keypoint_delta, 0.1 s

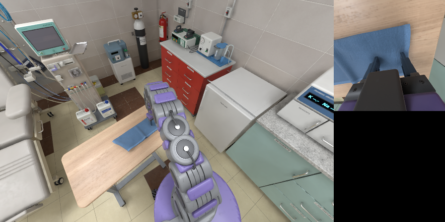R -102 881 572, 0 100 0, 75 0 66, 59. Base. Head -22 52. Camera 1750, 0 79 61, 100 0 0

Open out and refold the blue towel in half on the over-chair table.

R488502489495500496502501503 B500500500
